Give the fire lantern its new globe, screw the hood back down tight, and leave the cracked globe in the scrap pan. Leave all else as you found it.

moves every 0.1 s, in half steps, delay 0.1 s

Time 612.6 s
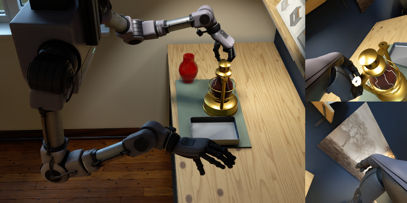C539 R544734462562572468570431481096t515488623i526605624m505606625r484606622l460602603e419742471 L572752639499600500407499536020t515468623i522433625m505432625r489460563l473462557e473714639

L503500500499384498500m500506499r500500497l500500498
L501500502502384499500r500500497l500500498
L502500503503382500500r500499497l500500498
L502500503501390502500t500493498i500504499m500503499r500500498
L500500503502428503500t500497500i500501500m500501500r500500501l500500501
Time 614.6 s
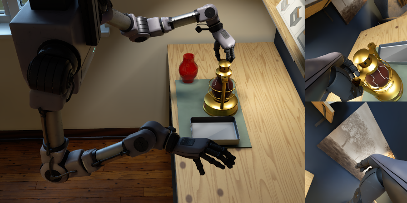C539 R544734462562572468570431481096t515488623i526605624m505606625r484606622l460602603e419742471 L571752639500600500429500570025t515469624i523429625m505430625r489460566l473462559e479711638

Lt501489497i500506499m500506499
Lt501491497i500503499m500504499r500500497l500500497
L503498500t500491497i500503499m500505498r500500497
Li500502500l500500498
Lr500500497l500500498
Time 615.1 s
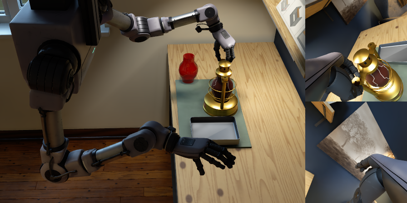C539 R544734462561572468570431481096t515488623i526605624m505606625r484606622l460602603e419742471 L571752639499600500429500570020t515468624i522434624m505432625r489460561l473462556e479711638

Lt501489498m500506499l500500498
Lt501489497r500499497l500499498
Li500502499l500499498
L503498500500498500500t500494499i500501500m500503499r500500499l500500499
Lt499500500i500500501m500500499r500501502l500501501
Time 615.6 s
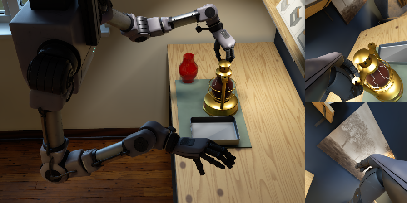C539 R544734462561572468570431481096t515488623i526605624m505606625r484606622l460602603e419742471 L571752639500600500429500570019t516468624i522434625m505432625r488459557l473462553e479711638

Lt500501500i500499500m500499500r500501502
Lm500499500
L503500500t500500499i500498500m500499500
L507500502t500501499i500498500m500498500
L508500501t499500500i500502500m500503500r500500507l500500506
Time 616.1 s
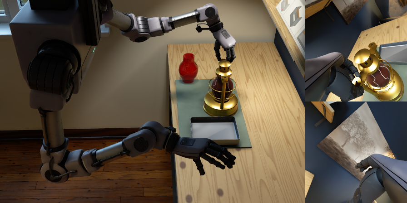C539 R544734462562572468570431481096t515488623i526605624m505606625r484606622l460602603e419742471 L572752640500600500428500569024t516470624i522433625m505431625r489460559l473463554e479711638

Lt499501500i500504500m500504500
Lt499501500m500505500
Li500498500m500505500
Li500498500m500505500
Lt500498500i500501500m500499500
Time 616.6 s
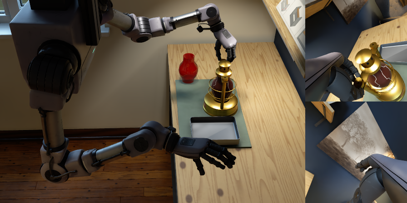C539 R544734462562572468570431481096t515488623i526605624m505606625r484606622l460602603e419742471 L573752640500600500428500569024t515474624i522433625m505436625r489460566l473462560e480711637

Lt500493499i500504500m500501499r500500499l500500499
Lr500500497l500500497
Li500504499m500503499
Lt501493499m500504499r500500497l500500497
Lt501492498i500505499r500500497
Lt501491498r500500497l500500498
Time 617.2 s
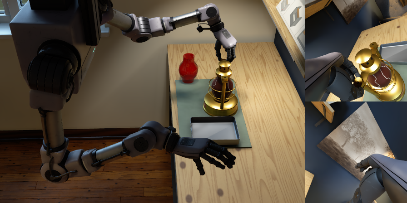C539 R544734462562572468570431481096t515488623i526605624m505606625r484606622l460602603e419742471 L573752640500600500428500569021t515472624i522435625m505437625r489460563l473462557e480711637

L500500500500476500500t501490498i500506499m500504499r500500497l500500498
L500500500500434500500m500505498r500499497l500500498
L500502500500400500500t501489497r500499497l500499498
L502502499500388500500i499507498l500499498
L502500499502386499500t502488497r500499498
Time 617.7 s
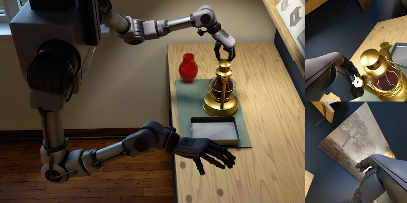C539 R544734462561572468570431481096t515488623i526605624m505606625r484606622l460602603e419742471 L573752640499600500406499535020t515472624i522435626m505438625r488459558l473462553e472716638

L503500498502384499500t502487497i499507498l500499499
L503500498502384499500r500499499l500499499
L504500499500386500500t504486496r500499500
L504500499501410502500t502493498i500503499m500501499
L506498498503456500500t501500500i500499500m500499500r500501500l500501501
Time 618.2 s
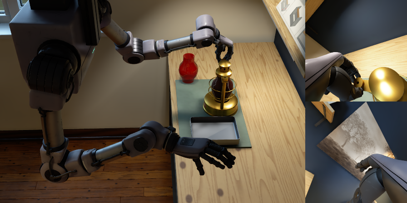C539 R544734462561572468570431481096t515488623i526605624m505606625r484606622l460602603e419742471 L573752640500600499421500439019t513472624i522436625m505439624r488458556l472461551e475727618

L503498498503512500500r500501500
L502498499501566502500t501500500i500499500m500499500
L498500501501600502500t501500500i500499500
L498500501500614500500t500501500i500498500m500499500
L499498498500618500500t499503500i500497500m500497500
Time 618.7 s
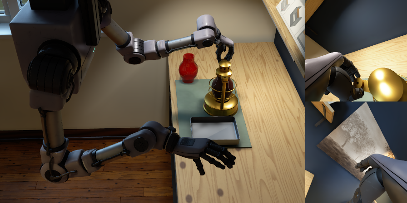C539 R544734462562572468570431481096t515488623i526605624m505606625r484606622l460602603e419742471 L573752640500600500410500456023t514474625i522434625m505437624r488458556l473462552e473726622

L500498500497616500500m500497500
L498498501497618500500t500501500m500498500
L500500503497616500500
L500498500497590500500t502494500i500504500m500502501r500502510l500501507
L502498499496548498500t502493500i500505500m500503501
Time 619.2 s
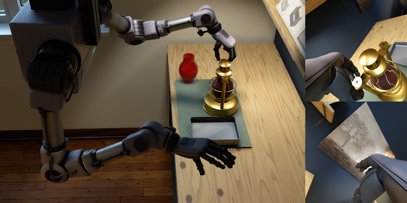C539 R544734462562572468570431481096t515488623i526605624m505606625r484606622l460602603e419742471 L573752640499600501416499555029t513476625i522432625m505433624r488458556l473462552e476713638

L499500498499514498500t501494500i500505500m500504501
L497500500500504500500t501498500i500501500m500501500
L500500500500478503500t501494499i500504499m500502499
L500502500500432503500t501490497i500506498m500504498r500500497l500500498
L499502498500396500500t501492498i500504499m500502499
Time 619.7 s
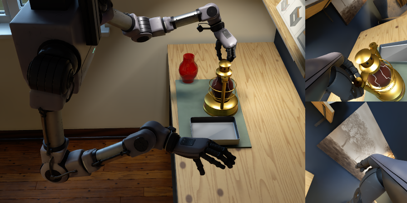C539 R544734462562572468570431481096t515488623i526605624m505606625r484606622l460602603e419742471 L573751640500600500427500568021t515472625i522435626m505436625r489460566l473462559e480711637

L499502498499386498500t501492498i500505499m500502499r500500497l500500497
L500500497499382498500t502492497i500506498m500503498r500500497
L503500498502382499500t502490497i499507498m500504498l500500498
L503500498503384500500t503488497r500500497l500500498
L503500500501382502500t503487497r500499497l500500498
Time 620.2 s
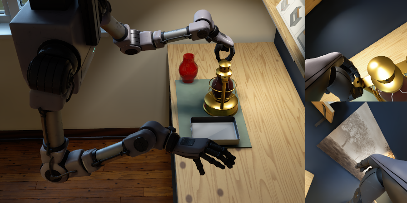C539 R544734462561572468570431481096t515488623i526605624m505606625r484606622l460602603e419742471 L573752640500600499403499477020t514471624i522435625m505437624r489460561l473462556e471724628

L503500500502408499500t501493498i500503499m500502499r500500499l500500499
L503500498503452500500t500500499i500499500m500499500r500500502l500500501
L502500499503512500500t501500500
L503498500501568502500t501500500i500499500m500499500
L498498501501602502500t501500500i500499500m500499500
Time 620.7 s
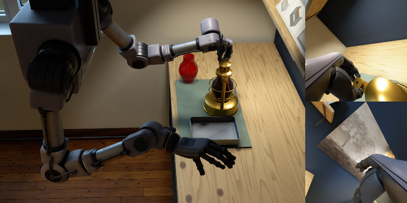C539 R544734462562572468570431481096t515488623i526605624m505606625r484606622l460602603e419742471 L573752640500600499430500428022t513473624i522435625m505436624r489460560l473462555e478728613

L498498501500614500500t500501500i500498500m500498500
L497498500499616498500t500502500i500497500m500497500
L498498501499616498500i500498500
L500498503497618500500r500500501l500500501
L501498502497618500500t501500500m500499500r500500503l500500503
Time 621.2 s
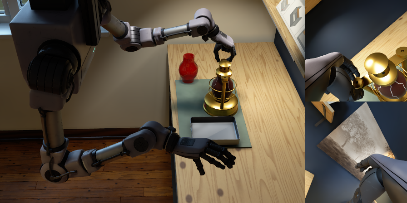C539 R544734462562572468570431481096t515488623i526605624m505606625r484606622l460602603e419742471 L573752640499600501401499517027t514475624i522432625m505433624r489460561l473462555e470719635

L500498500497592500500t501496500i500503500m500502501r500500505l500500504
L500498497496546498500t501495500i500504500m500503501
L499500498i500504500m500504500
Lt501501500i500504500m500505500
Lt501498500i500501500m500501500
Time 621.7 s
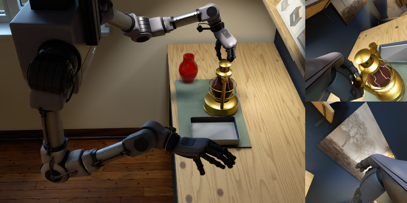C539 R544734462562572468570431481096t515488623i526605624m505606625r484606622l460602603e419742471 L573752640500600500430500571022t514472624i522434625m505435625r489460566l473462559e481710637

Lt501492498i500503499m500503499r500500498l500500499
Lt501486496i500505498m500504497r500500497l500500497
Lm500505497r500500497
Lt502488497i499507498m500506498r500500497l500500498
L498500501r500500497l500500498
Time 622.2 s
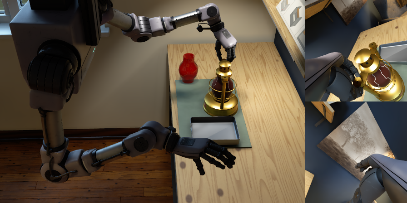C539 R544734462562572468570431481096t515488623i526605624m505606625r484606622l460602603e419742471 L573752640500600499430500571020t514470624i522435625m505436625r489460563l473462557e481710637

Lr500500497l500500498
Lr500500497l500500498
hold
Lr500499497l500499498
L500500500501492502500
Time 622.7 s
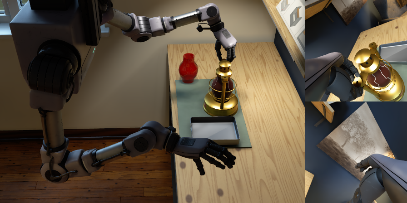C539 R544734462562572468570431481096t515488623i526605624m505606625r484606622l460602603e419742471 L573752640500600499430500571020t514470624i522435625m505436625r489460559l473462554e481710637

L500500500501454502500
L499502498501412502500r500499499l500499498
L499502498500392500500
L500500497500384497500
L503500498500386497500
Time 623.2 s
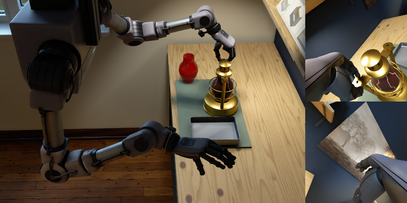C539 R544734462561572468570431481096t515488623i526605624m505606625r484606622l460602603e419742471 L573752640499600500404499528020t515470624i522435625m505436625r488458556l472461551e472717637

L503500498500382500500
L504500499501382502500
L504500499503392500500t501491498i500505499m500504499r500499500l500499500
L503500498503434500500t500496500i500501500m500501500r500499500
L503500500501482502500t501499500i500499500m500499500r500501500l500501500
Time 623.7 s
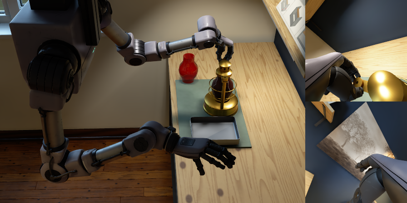C539 R544734462561572467570431481096t515488623i526605624m505606625r484606622l460602603e419742471 L573752640500600499425500433020t514472624i522436625m505437625r488458556l472460551e477728615

L501500502501542502500t501500500i500499500r500501500l500501500
L501500502501586502500i500498500m500499500
L498500501500608500500t501500499i500498500m500498500
L498498501499616498500t500502499i500497500m500497500
L498498501499618498500i500498500
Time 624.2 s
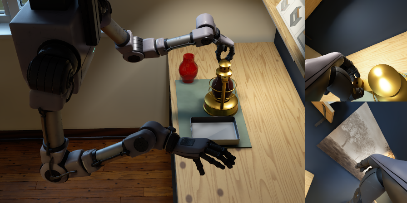C539 R544734462562572468570431481096t515488623i526605624m505606625r484606622l460602603e419742471 L573752640499600500406499467024t514474625i522434625m505435625r488458556l472461551e472725625

L498498501499620498500t500501500
L501498502497618500500m500498500r500501504l500501503
L501498502497610500500t501499500i500501500m500502500r500502510l500502509
L502496499496572498500t501496500i500504500m500505500
hold
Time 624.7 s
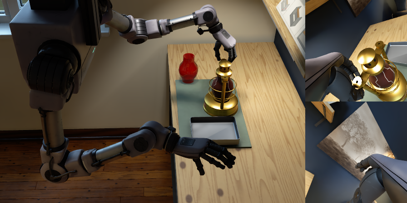C539 R544734462562572468570431481096t515488623i526605624m505606625r484606622l460602603e419742471 L573752640499600501422499563028t515475624i522432625m505433625r489460561l473462555e479712637

L497500500500504500500t500496500i500504500m500505500
L498500501500494500500t500501500i500501500m500501500
L500502500500456500500t501496499i500503499m500503498l500500499
L498502501501412502500t501490498i500504499m500505498r500500497l500500497
L499502498500390500500t501487497i500506498m500505498
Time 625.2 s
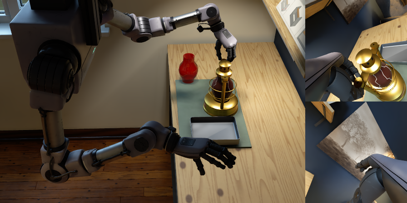C539 R544734462562572468570431481096t515488623i526605624m505606625r484606622l460602603e419742471 L573751640500600500423500564022t515473624i522435625m505437625r489460566l473463560e478712638

L500502497499384498500t501489497m500506498r500500497l500500497
L500500497499384498500t502489497i499508498m500507497r500500497
L502500499500382500500m500506498l500500498
L503500498500382500500i499507498r500500497l500500498
L503500498503390500500t501491498i500505499m500504499
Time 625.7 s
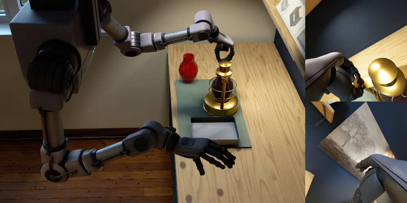C539 R544734462561572468570431481096t515488623i526605624m505606625r484606622l460602603e419742471 L573752640500600499405499468019t515472624i522436625m505438625r489460561l473463555e471724626

L503500498503428500500t501496500i500501500m500501500r500500501l500500501
L503500498503480500500t500499500i500499500m500499500
L500500500501540502500t501500500i500499500m500499500
L500500500500586500500i500498500m500498500
L498498501500610500500t501500500i500498500
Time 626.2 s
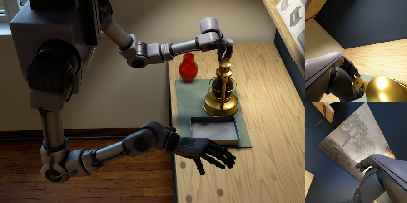C539 R544734462562572468570431481096t515488623i526605624m505606625r484606622l460602603e419742471 L573752640500600500425499434022t514473624i522435625m505437625r489460561l473463555e477727615

L497498500499618498500t500502500i500497500m500498500
L499498498499618498500
L500498500499616498500i500499500m500499499
L501498502497618500500t500500499
L501498502497610500500t501497500i500501500r500500505l500500504
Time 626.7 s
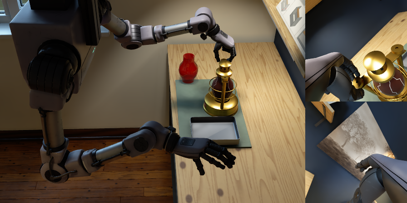C539 R544734462562572468570431481096t515488623i526605624m505606625r484606622l460602603e419742471 L573752640499600501404499528027t514475624i522432625m505434625r489460561l473463555e472717636

L499498498496570498500t501495500i500500501m500499500
Li500499500
L497500500t500499500i500501500
L500500500500492500500t500496499i500504499m500502500r500500499l500500499
L503500500501454502500t501492498i500506499m500505499r500500497l500500498
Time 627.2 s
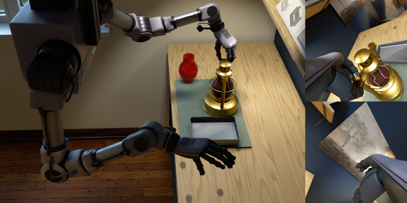C539 R544734462561572468570431481096t515488623i526605624m505606625r484606622l460602603e419742471 L573752640500600500431500573024t515472624i522431626m505433625r489460566l473463559e481710637

L500500500501412502500m500504499l500500497
L500500497500388500500t501492498r500500497
L502500499499386498500t501491498i500505499m500503499r500500497l500500498
L503500498500384497500t501490497m500504498l500500498
L503500500502380499500m500504499r500500497l500500498
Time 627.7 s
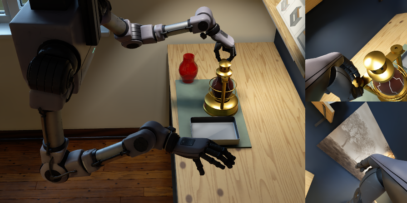C539 R544734462561572468570431481096t515488623i526605624m505606625r484606622l460602603e419742471 L573752640499600499401499510021t515471624i522434625m505435625r489460561l473463556e470719635

L503500500502382499500t501487497i500506499m500505499l500499498
L504500502501388502500t501491498i500505499m500504499
L504500502501432502500t501496500i500501500m500501500r500500501l500500501
L503500500504482502500t500499500i500499500m500499500
L500500503504542502500t501499500i500498500m500498500
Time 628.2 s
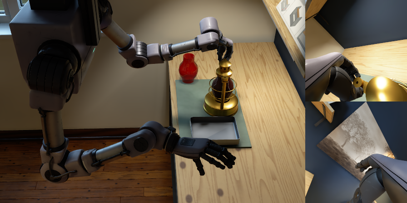C539 R544734462562572467570431481096t515488623i526605624m505606625r484606622l460602603e419742471 L573752639501600499432500426021t514472624i522436625m505436625r489460559l473462554e478728613

L498500501501586502500t501499499i500497500r500500501
L498498504500610500500t500500499m500498500
L498498501500618500500i500498500
L500498500500620500500
L500498500497620500500
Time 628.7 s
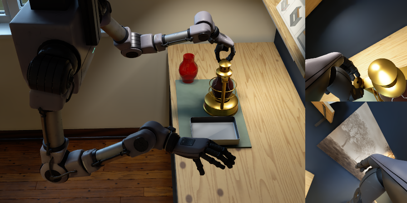C539 R544734462562572468570431481096t515488623i526605624m505606625r484606622l460602603e419742471 L573752640499600501401500487025t514473624i522432625m505433625r489460560l473462555e470723630

L500498503497620500500t500501500
L500498503497612500500t501500501i500501500m500500501r500500506l500500505
L500498500497572500500t501496501i500501500m500504501
Li500501500r500500504
Lt500497500i500499500m500506500
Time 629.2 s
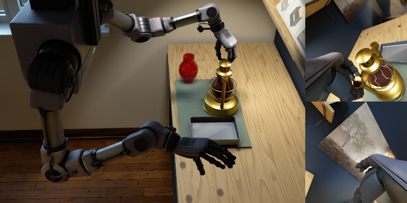C539 R544734462562572468570431481096t515488623i526605624m505606625r484606622l460602603e419742471 L573751640500600500429499571025t515473625i522432625m505434626r489460565l473463559e481711637

L499500498499500498500t500496499i500502500m500502499
Lt501491497i500504499m500505497r500500498l500500498
L500502500500500500500t501486496i499507499m500506497r500500497
L500500500m500507497r500500497l500500497
L500500500500492500500t501491498i500504499m500506498r500500497
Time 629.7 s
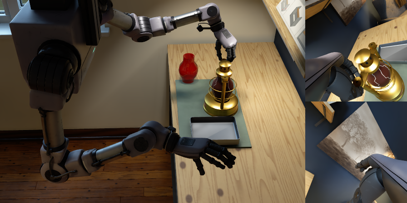C539 R544734462562572468570431481096t515488623i526605624m505606625r484606622l460602603e419742471 L573752640500600500431500572021t515470624i522434625m505435625r489460564l473462558e481710637

L500500500500454500500i500503499r500500497l500500498
L499500498501412502500r500500497l500500498
L500500497500390500500r500500497l500500498
L502500496499386498500t501489497i500505499m500507498r500499497l500500498
L503500498500384497500t501488497l500499498
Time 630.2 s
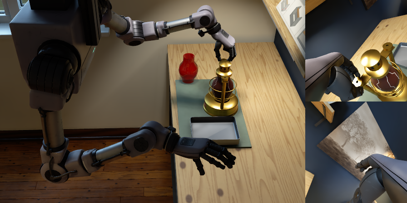C539 R544734462561572468570431481096t515488623i526605624m505606625r484606622l460602603e419742471 L573752640499600500404499529021t515470624i522434625m505435626r489460559l473462555e472716637

L504500499502382499500t502487496m500507497r500499498l500499498
L504500499501384502500r500499498l500499498
L503500500501390502500t501490497i500503499m500505498r500499499
L503500500503432500500t500496499i500501500m500501500r500500501l500500501
L503500500503484500500t500499500i500499500m500499500
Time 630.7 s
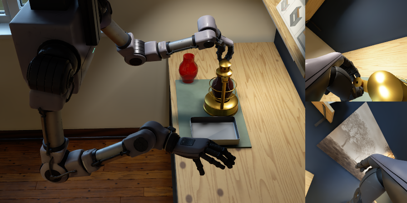C539 R544734462561572467570431481096t515488623i526605624m505606625r484606622l460602603e419742471 L573751639500600499425499433020t515471624i522435625m505436625r488458556l473461552e477727615

L501500502501542502500t501500500m500499500r500501501
L501498502501586502500t501500500i500498500m500499500
L498498504501608502500i500498500m500499500
L497498502500618500500t499502500i500496500m500497500
L498498501499620498500i500498500m500497500
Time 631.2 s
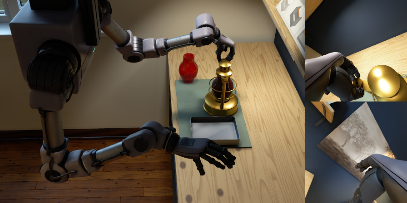C539 R544734462562572468570431481096t515488623i526605624m505606625r484606622l460602603e419742471 L573752639499600500406499467025t515474625i522433625m505434625r488459558l473461553e472725624

L498498501497620500500m500497500
L501498502497620500500t500501500r500501504l500501503
L501498502497612500500t501496500m500503500r500501509l500501506
L502498499498572497500t501493500i500504501m500505500
Lm500505500l500500503
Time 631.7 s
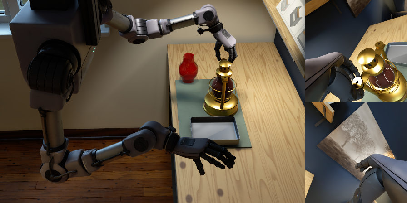C539 R544734462562572468570431481096t515488623i526605624m505606625r484606622l460602603e419742471 L573752640499600501423499564028t514474625i522431625m505431626r489460562l473462556e479712637

L497500500498506501500t500499499i500505500m500506500
L500500500498494501500t500497499i500502499m500501499
L500502500500456500500t501492498i500504499m500503498r500500499
L498502501501412502500t501485497i500505499m500504498r500500497l500500498
L499500498500388500500t502483496i499507498m500506498
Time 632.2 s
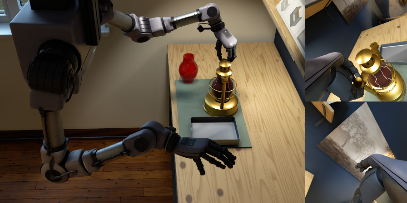C539 R544734462562572468570431481096t515488623i526605624m505606625r484606622l460602603e419742471 L573751640500600500423500564022t515472625i522435625m505436625r489460566l473462559e479712637

L502500496499382498500t502486496i499509498r500500497l500500497
L503500498499382498500t502486496r500500497
L504500499500382500500r500500497l500500498
L503500500503382500500i499507498r500500497l500500498
L503500500503390500500t502488497i500505498m500504498
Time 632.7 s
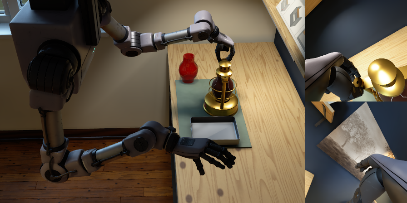C539 R544734462561572468570431481096t515488623i526605624m505606625r484606622l460602603e419742471 L573751640500600499405499469020t514471625i522436626m505436625r489460561l473462556e472724626

L503500500503430500500t501496499i500501499m500501499r500500501l500500501
L503500500501480502500t501500500i500499500m500499500
L501500502501540502500t501500500
L500498500501586502500t501500500i500498501m500499501
L498498501501610502500m500498500
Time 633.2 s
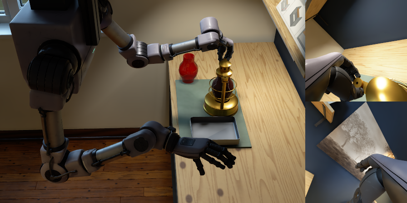C539 R544734462562572468570431481096t515488623i526605624m505606625r484606622l460602603e419742471 L574751639500600499424500434023t514474625i522435625m505435625r489460561l473462556e477727615

L498498501500616500500t499502500i500497500m500497500
L498498501499618498500t499503500i500496500m500497500
L497498500499618498500
L500498503497616500500t500501500i500499500r500500502l500500502
L501500502497610500500t501494499i500504499m500502500r500500505l500500504
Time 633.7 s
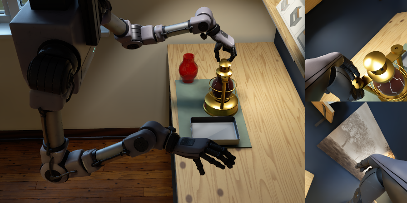C539 R544734462562572468570431481096t515488623i526605624m505606625r484606622l460602603e419742471 L573752639499600501404499529030t514476625i522430626m505432625r489460561l473462556e472717636

L502498499496570498500t501492499i499508499m500505500l500500503
Lm500505500
L497500500t500499500i500501500m500505500
L498500501500494500500t501496499i500501499m500501499
L500500500501456502500t501491498i500504499m500503498r500500498l500500498
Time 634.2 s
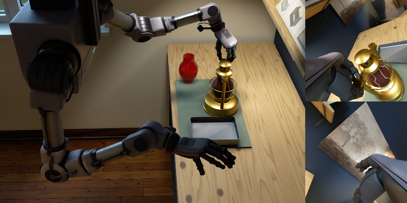C539 R544734462562572468570431481096t515488623i526605624m505606625r484606622l460602603e419742471 L573751640500600500432500573022t514472625i522435626m505435626r489460566l473462559e482710637

L500500500501412502500t501490497m500504498r500500497
L499500498500388500500t501490497i500505499r500500497l500500497
L502500499499384498500t501490497i500506498m500505498r500500497
L502500499499382498500t502489497i499507498m500506497r500500497l500500498
L503500500502380499500t502488497r500500497l500500498
